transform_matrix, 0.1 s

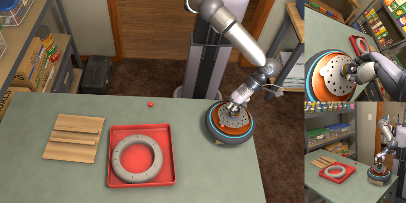R 567 -4 167, 0 0 -100, 52 -85 0, 27, tips 12 19 104, 20 59 105, 5 58 105, -9 36 47. Base. Camera 1128 -301 984, -58 -3 -81, -5 100 0
matrix: 0.855 0.519 0.000 0.567 0.519 -0.855 0.000 -0.004 0.000 0.000 -1.000 0.167; gripper: 0.027; thumb: 0.012 0.019 0.104; index: 0.020 0.059 0.105; middle: 0.005 0.058 0.105; ring: -0.009 0.036 0.047
base: 0.000 0.000 0.000

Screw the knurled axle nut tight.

matrix: 0.984 0.178 -0.001 0.567 0.178 -0.984 -0.001 -0.003 -0.001 0.000 -1.000 0.168; gripper: 0.013; thumb: 0.012 0.020 0.104; index: 0.020 0.060 0.105; middle: 0.005 0.059 0.105; ring: -0.008 0.035 0.048
